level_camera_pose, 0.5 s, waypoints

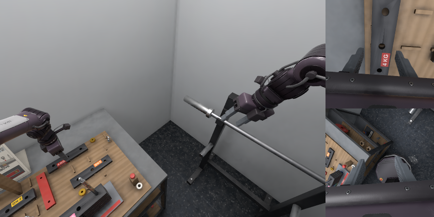R 263 406 350, -34 92 18, 93 36 -8, 58. L -526 687 366, 0 100 0, 68 0 -73, 62. Base. Camera 761, 0 70 71, 100 0 0
R566601337466592518593536492058 L369672341500600500568500427062 B500500500

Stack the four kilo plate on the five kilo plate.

L369681340500600499569499428062
